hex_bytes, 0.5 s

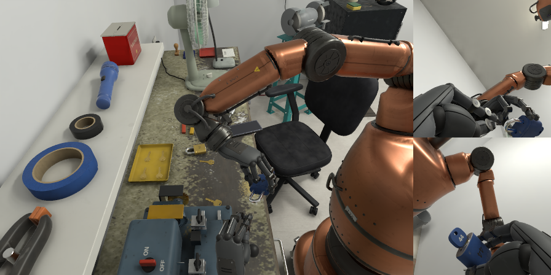R 84 476 381, 29 91 -31, 73 -42 -54, 39, tips 8 24 106, 21 74 107, 2 76 110, -8 34 56. L 46 474 288, 36 8 93, 28 94 -19, 0, tips 12 -36 104, 20 -40 105, 4 -41 104, -9 -35 52. Camera 768, -4 66 75, 100 7 0

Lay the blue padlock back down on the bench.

96F5FC8F18A780E854B4E8008008008008008008008008008008008008457397337D987B8093A57FA9CF80981B62D81680764680D80080D82B
